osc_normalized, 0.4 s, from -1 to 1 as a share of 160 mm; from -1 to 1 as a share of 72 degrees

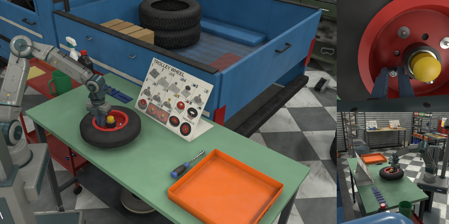R 186 -399 953, 0 0 -100, -47 -88 0, 15. Base. Camera -1163 -579 1939, 82 -9 -57, -10 -99 1

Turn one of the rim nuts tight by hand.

[0.000, 0.000, 0.003, 0.000, 0.002, 0.689, 0.73, 0.000, 0.000, 0.000]
